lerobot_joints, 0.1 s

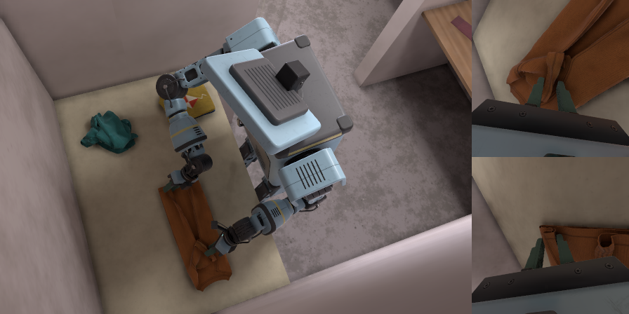R joints 68 14 -107 100 14 -81 15, 410 -8 31, 63 2 -77, -77 0 -63, 25. L joints -13 -3 7 126 3 -67 -66, 343 283 35, 61 3 -79, -67 -52 -53, 26. Torso joints 511. Base. Camera 500 479 1670, -23 -30 -93, -92 37 11
{"right_j1.pos": 67.6, "right_j2.pos": 13.8, "right_j3.pos": -107.2, "right_j4.pos": 100.4, "right_j5.pos": 14.1, "right_j6.pos": -80.6, "right_j7.pos": 15.2, "right_grip.pos": 23, "left_j1.pos": -12.8, "left_j2.pos": -3.3, "left_j3.pos": 7.0, "left_j4.pos": 126.4, "left_j5.pos": 3.2, "left_j6.pos": -66.8, "left_j7.pos": -66.2, "left_grip.pos": 23, "t1.pos": 511.1, "forward.pos": 0.0, "left.pos": 0.0, "turn_left.pos": 0.0}

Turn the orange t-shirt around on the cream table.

{"right_j1.pos": 68.5, "right_j2.pos": 14.2, "right_j3.pos": -105.5, "right_j4.pos": 101.4, "right_j5.pos": 19.0, "right_j6.pos": -80.9, "right_j7.pos": 13.1, "right_grip.pos": 24, "left_j1.pos": -12.0, "left_j2.pos": -2.3, "left_j3.pos": 6.5, "left_j4.pos": 127.9, "left_j5.pos": 3.0, "left_j6.pos": -70.9, "left_j7.pos": -66.8, "left_grip.pos": 24, "t1.pos": 511.1, "forward.pos": -0.2, "left.pos": -0.1, "turn_left.pos": 0.0}
